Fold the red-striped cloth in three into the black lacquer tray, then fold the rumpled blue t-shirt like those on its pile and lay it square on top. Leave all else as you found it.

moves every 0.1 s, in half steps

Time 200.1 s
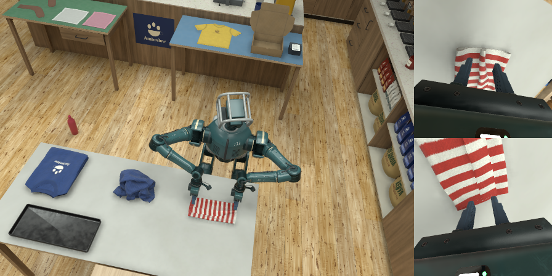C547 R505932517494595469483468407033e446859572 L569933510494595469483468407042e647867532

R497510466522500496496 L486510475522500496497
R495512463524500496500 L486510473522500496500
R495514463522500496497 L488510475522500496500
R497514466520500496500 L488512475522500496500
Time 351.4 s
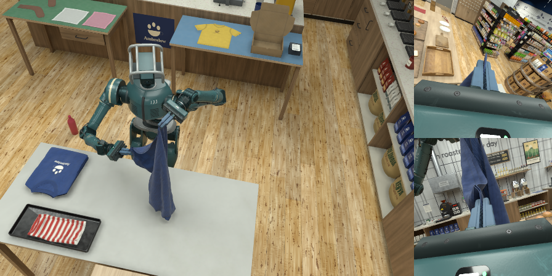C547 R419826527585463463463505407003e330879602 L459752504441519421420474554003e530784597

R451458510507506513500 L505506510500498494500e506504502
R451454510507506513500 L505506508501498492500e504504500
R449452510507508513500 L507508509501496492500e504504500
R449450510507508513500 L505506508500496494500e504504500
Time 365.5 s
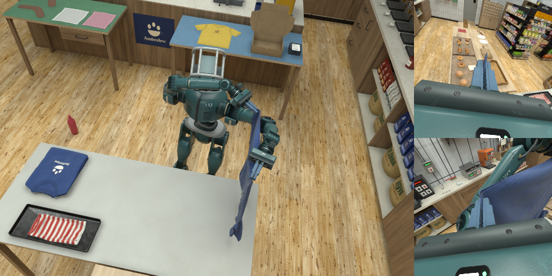C547 R578769554574525437435500424003e470778613 L560768451456521413411500545003e597799560

R500500500500500498500
hold
hold
hold
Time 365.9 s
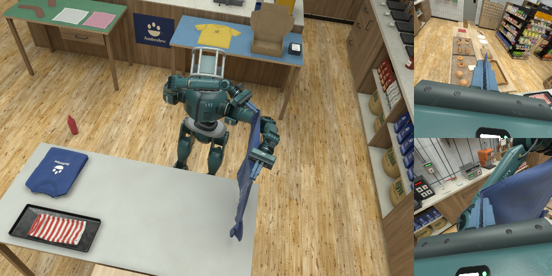C547 R578769554574524437435500424003e470778613 L560768451456521413411500545003e597799560

hold
hold
R498502502 L496502500
R494504502 L492506501
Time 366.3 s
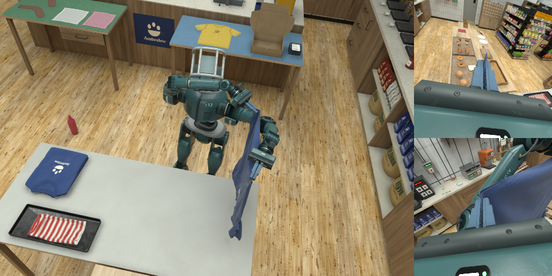C547 R578769554574524437435500424003e470778613 L560768451456521413411500545003e597799560

R488508503 L484512501502500500500
R484514505e479492506 L478516500502502500500
R480520504500500502500e473492506 L470520502502502498500
R475522506e470494504 L468522502502502498500
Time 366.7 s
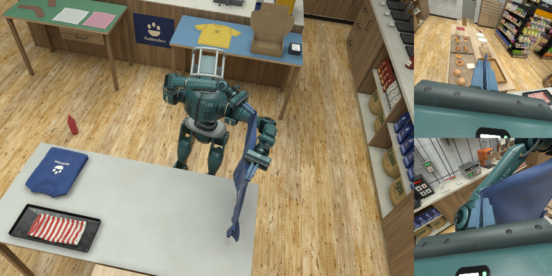C547 R574772555574525437435500424003e466777614 L554772451455522413411500546003e598800560

R473526506e466494503 L464526503502502498500
R471526508502500500500e466496503 L462528503504502498500
R469528508502500502500e464496503 L460530505504504498500
R467530507e463498505 L460530505504504498500
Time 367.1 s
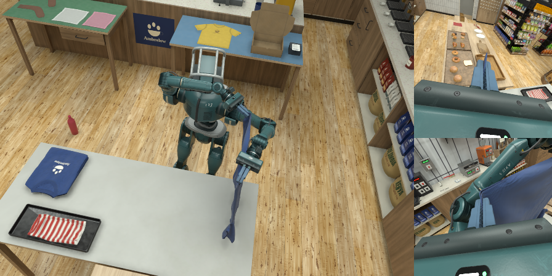C547 R567778556573526437435500424003e458775615 L546779452454525415412500548003e598801559

R465534507502500502500e463498507 L459534507502504496500
R463538507504502500500 L457538507502504494500
R457542509506504500500 L455546509504504494500
R453548510506506502500 L451552510507506492500
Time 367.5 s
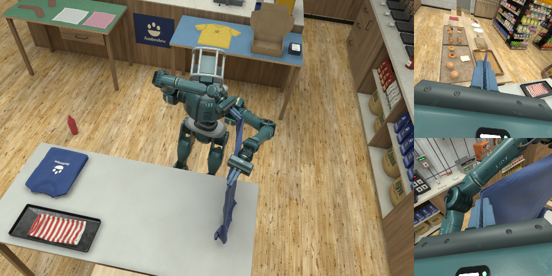C547 R559787558572528436433502426003e449775617 L537788454452530417414501550003e598802558

R447554510506508502500 L447556510507506492500
R445558512508508503500 L445558510507508492500
R445558512510508503500e457504511 L443558510505508492500
R443558512508508503500e457506513 L441558511505506492500
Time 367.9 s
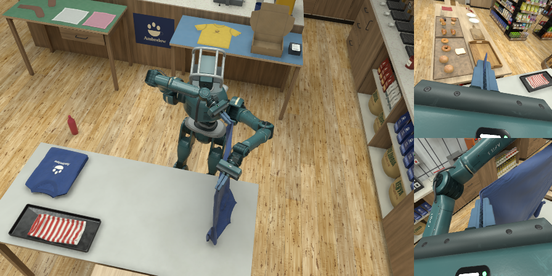C547 R548798560568532434429504430003e440776619 L526799455450535421416504555003e596804557

R441558513508508505500 L441558513503506492500e485498493
R439560513508506505500 L439560513502506494500
R437562513508506503500 L435562515500504496500
R435564513510508503500 L433566515500504496500
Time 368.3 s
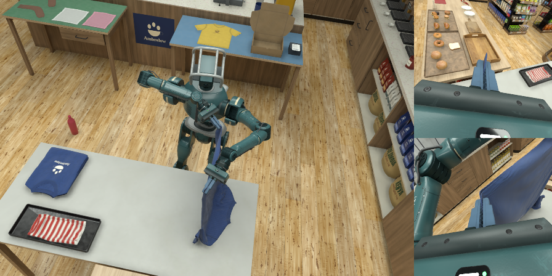C547 R533813563563538432425507434003e429779621 L511814459449539424419507558003e592805555

R433562515510508505500e453520516 L431562515500506494500
R435562515510508505500e452520518 L433562515502506494500
R437558515508508503500e453524516 L435558515500504496500
R437556513508506503500e453526516 L437558513500504496500
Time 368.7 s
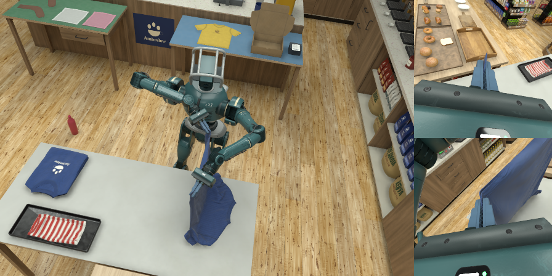C547 R519826567558544431421509439003e418785624 L496827462448542426421509561003e584806552

R439554511508506503500e453530516 L437554513500506496500
R439554511506508500500e453536516 L439554511500506494500
R437556513506508498500e450540520 L437554511500506494500
R435554513506508498500e450542526 L435552513500506494500
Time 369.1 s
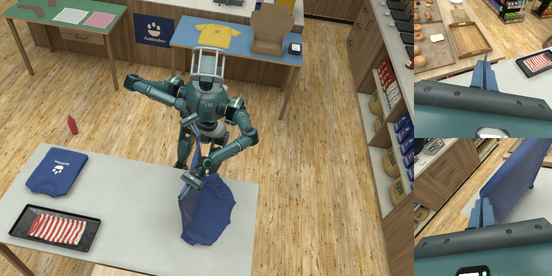C547 R507836569555547430418511444003e407793628 L484838464446544428424511564003e575809549

R437552511506508500500e454542527 L437552513500506494500
R441550511506508500500e458540529 L441550511500504496500
R451542508504508500500e466536525 L449542510500504496500
R468526504e476524520 L457536509500504496500
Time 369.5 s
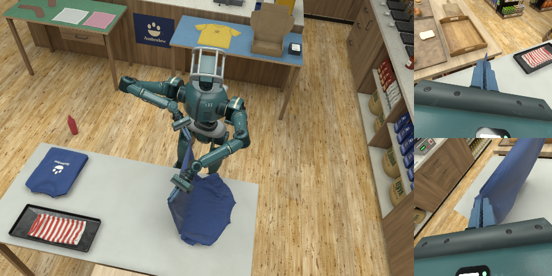C547 R493848571550549429415514449003e397802634 L470850467445547431427514567003e564813547

R486510501502502500500 L476520504
L494506502
hold
hold
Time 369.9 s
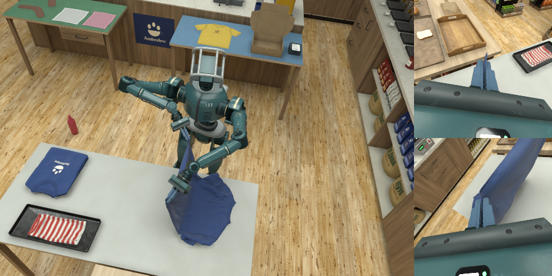C547 R492848571550550429415514450003e396803635 L468851468445547431427514567003e561815547

hold
R496504500500496502500 L498502500
R494508502502490504500 L494506502498502498500
R488514503503484508500 L488512503
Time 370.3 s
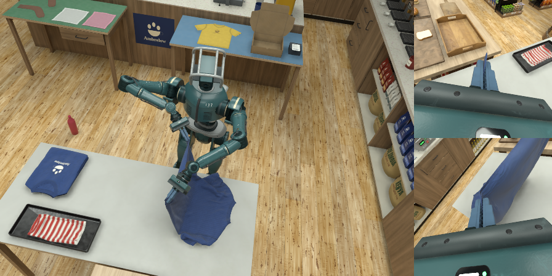C547 R492849571551551431416513447003e396803636 L468852468445547431428515568003e561815547

R484518505503480512500 L486516503500502498500
R480522504505474516500 L484520503500502496500
R478524504505470516500 L482522503
R480520502503472514500e519458519 L482522503500500496500
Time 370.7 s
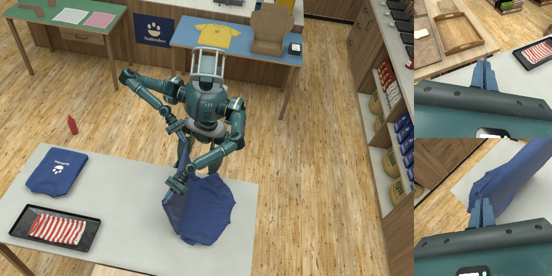C547 R487854572557559443427507432003e397795643 L464856469445548432429516569003e557817546

R478518500503476514500e499494508 L484518503
R480520502503476514500e480534498 L484518505500502496500
R482520505503476514500e470556494 L484518503
R484518505503478512500 L486516503500502498500
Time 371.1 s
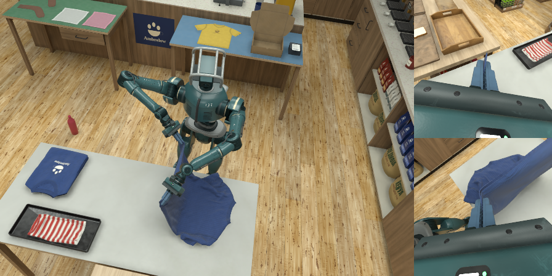C547 R483858573560566455439502421003e395800643 L460860469446549432430518569003e553819547

R490512505503484508500 L490510501
R496506504502490506500 L496506500
R498502502
hold
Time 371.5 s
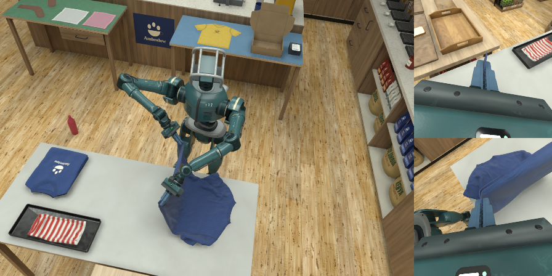C547 R481860573561570461446500416003e393804642 L459862470446550432430518569003e551820547

hold
hold
R502500500
L502500500 B500499500
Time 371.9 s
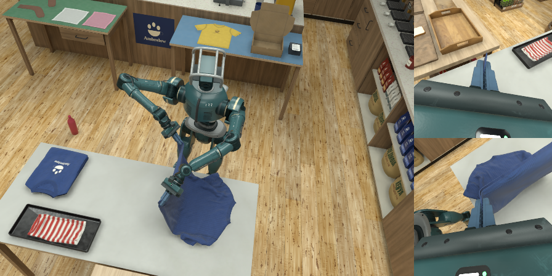C547 R482860574561570461446500416003e393804642 L459862470446550432430518569003e551820547

R504500498 L506500498 B501498500
R506500498 L508500499 B501498499
R508500499 L508500499 B501497499
R510500499 L512498499 B501496499
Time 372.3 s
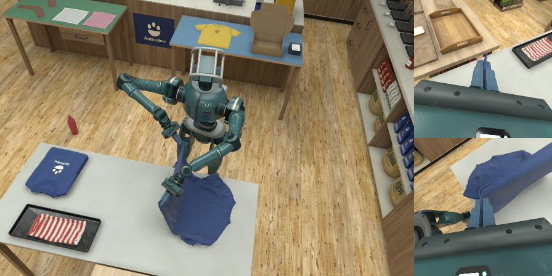C547 R482860573560570461446500416003e392803641 L459862470446550432430518569003e552820546

R512500499500498500500 L514498499 B501495499
R512500499 L514500497 B502494498
R516500499 L518500495 B502493498
R518500497 L520500496500498498500 B502493498
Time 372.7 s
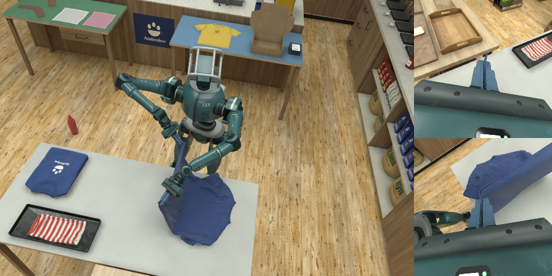C547 R482860573561570461446500416003e392801640 L459862469445550433431518570003e552819546

R520500498 L522500498e518490501 B503492498
R520498498500498500500 L526500496e518490499 B503492497
R522500498 L526500496 B503491497
R524500498 L528502496500500500500 B503490497
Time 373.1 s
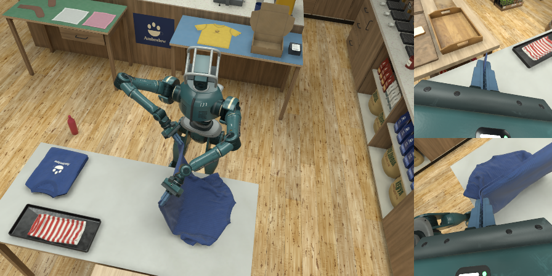C547 R482860573561570461446500416003e391799637 L459862469446550433431518570003e552818546

R528500498500498500500 L532498496498498500500 B503489497
R528500496 L532498496 B504488497
R529498494 L533500494500498500500 B504488496
R531498494500498500500 L537500493 B504487496
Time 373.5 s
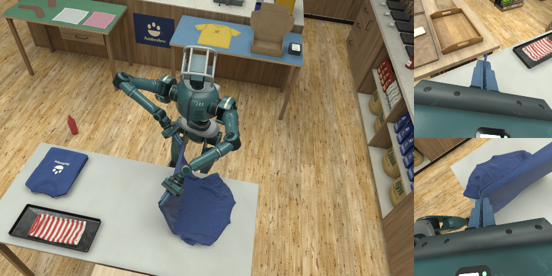C547 R482860573560570461446500416003e390795634 L459862470446550432430519569003e552817546

R532500496e532476478 L539500495 B504487496
R532500498 L539498495 B504487496
R534500497498498498500 L539500495500498500500 B504486496
R537500495 L542502495e530494502 B505485496
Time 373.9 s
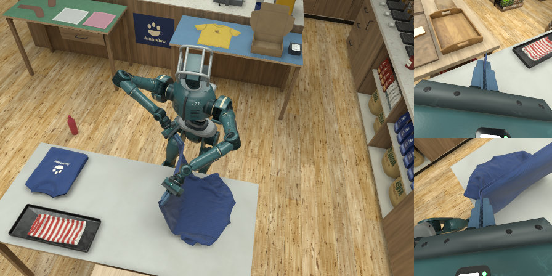C547 R482860574561569461446500416003e391790631 L460862470446550432430518569003e552817546

R535500495500498500500 L541500493 B505485496
R537498495 L543500493500498500500 B505485495
R540498495500498500500 L547500494 B505485495
R538500497500498500500 L545500493 B505484495
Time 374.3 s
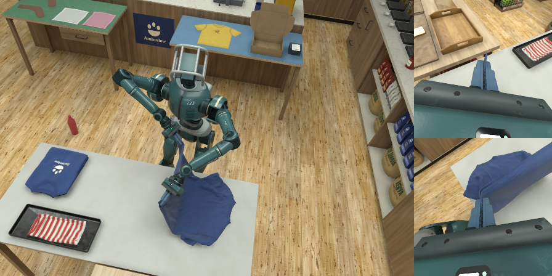C547 R482860573560569461446500416003e393785629 L460861469446550432430518569003e551817547

R539500495500498500500 L545500493500498500500 B505484496
R539500495500498500500 L544500495 B505484496
R540498495 L547500494e531494508 B505484495
R540500495500498500500 L547500492500498500500 B505483495
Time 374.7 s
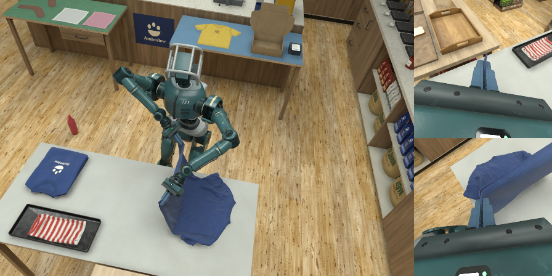C547 R482860573560570461446500416003e395781627 L460862469445550433431518570003e549816549

R539500495500496500500 L547498494 B505483495
R540498495 L547502494 B505483495
R540500495 L547500492500498500500 B506484495
R540500495500498500500 L549500494 B506484495
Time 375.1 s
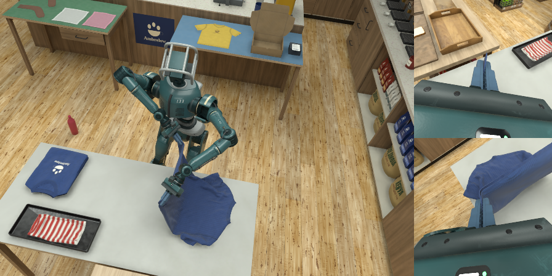C547 R482860573560570461446500416003e396779627 L459861469445550433430518570003e548817552

R539500495 L547500494500498498500 B505484496
R538500497500498498500 L543502493e527498512 B505484496
R538498497 L542498495498498500500e525496512 B505484495
R539498495500498500500 L547500494 B505484495
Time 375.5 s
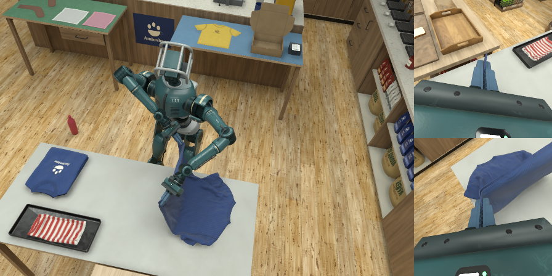C547 R482860573561569461446500416003e396779626 L459862470446550432430519569003e545817554

R537498495500496500500 L543500493500498500500 B505485495
R536500497 L541500493 B504485496
R535500495 L541500493 B504486496
R534500497498498500500 L540500495500498500500 B504486496
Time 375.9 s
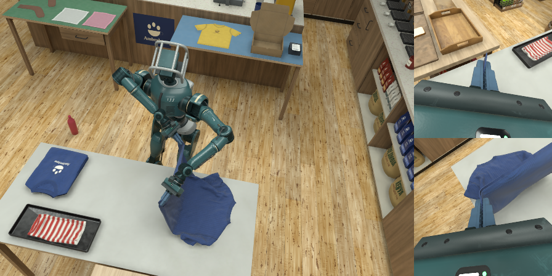C547 R482860573561569461446500416003e394780625 L460861470446550432431519570003e543817557

R532500496 L540500495 B505486496
R531500494500498500500 L537502495e519498512 B505487496
R530500496 L535500495 B504488496
R530500496 L535498493500498500500 B503488497
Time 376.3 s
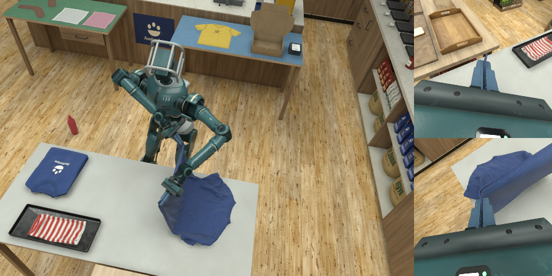C547 R482860573561569461446500416003e393782625 L459862469446550433431518570003e540818560

R528498496 L535500495 B503488497
R526498498500498500500 L530498496 B504489497
R522500496 L526500496500498500500 B504490497
R522500496 L527502494 B503491497
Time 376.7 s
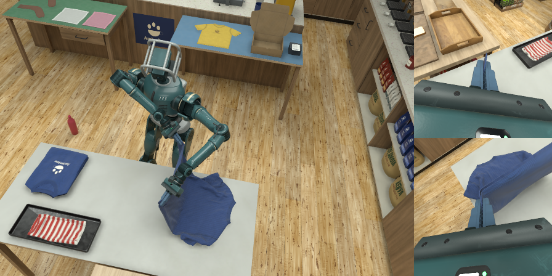C547 R482860573561570461446500416003e391784624 L459862469446550433430518569003e538819562

R522500498500498500500 L524500496 B502491497
R520500500 L522500498 B502492498
R516500499 L520500498 B502493498
R514500497 L518500497 B502494498
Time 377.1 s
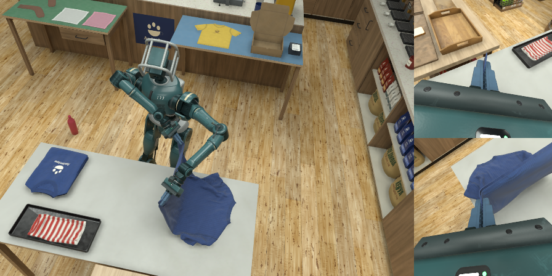C547 R482860573561570461446500416003e390785624 L459861469446550433431518570003e536821564

R514500497 L516500497500498500500 B502494498
R512500499 L514500499 B502495499
R508498499 L510500499 B502496499
R508498499 L508500499 B501497499
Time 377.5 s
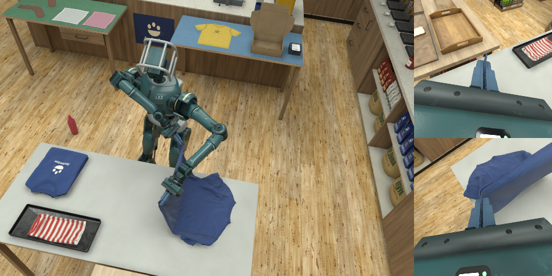C547 R482860573560570461446500416003e389786624 L459861469446550433430518569003e535822565

R506500500500498500500 L506502498 B501498499
R504500502 L504500500
hold
hold
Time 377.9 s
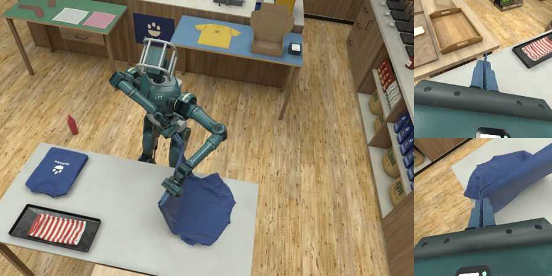C547 R482860573561570461446500416003e389787624 L459862469446550433431518570003e535822565

hold
R500500500
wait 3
L500498500
R500498500e494508500 Le500506500
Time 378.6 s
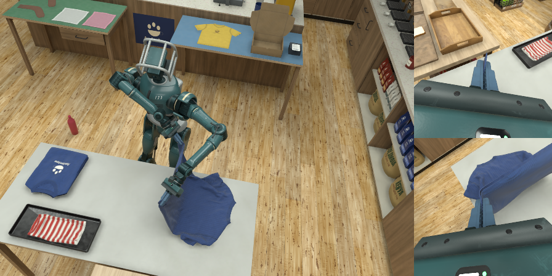C547 R482860573561570461446500416003e389787624 L459862469446550433431518570003e535822565

Re490516499 Le502512502
Re488522501 Le502516502
Re486526501 Le502520502
Re484530501 Le502524502
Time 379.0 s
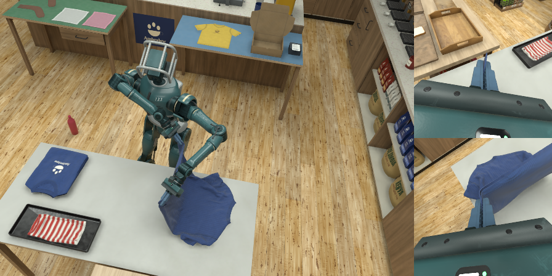C547 R482860573561570461446500416003e387791624 L459862469446550433430518570003e535826566

Re484534501 L500498502e502526502
Re484536503 Le500528502
Re486538503 L500498500e500530502
Re488538503 Le498530502
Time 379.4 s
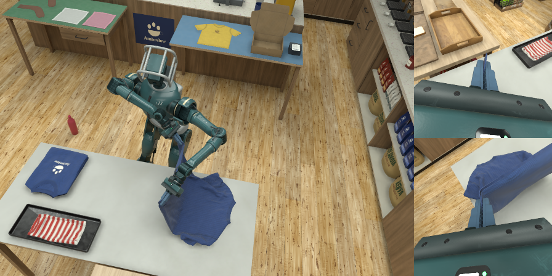C547 R482860573561570462446500416003e384799624 L459862469446550433430518569003e535832566

Re490538503 Le498530502
Re490538503 Le498530502
Re492536503 Le498530500
Re494534504 L500500500e496526500
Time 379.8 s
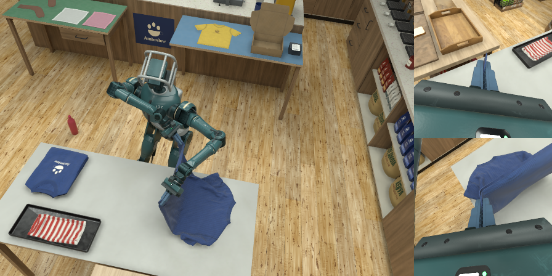C547 R482860573561570462446500416003e382807625 L459861469446550433430518569003e535838566

R500500500e496528504 Le496522500
Re498522504 Le498518500
Re498516502 L500500502e498514500
R500502500 Le498508500
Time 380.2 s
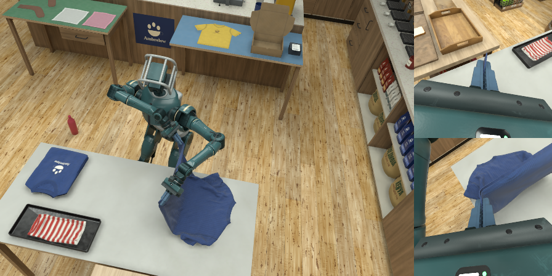C547 R482860573561570462446500416003e381812626 L459861469446550433430518569003e534843566

L500502500
hold
hold
hold
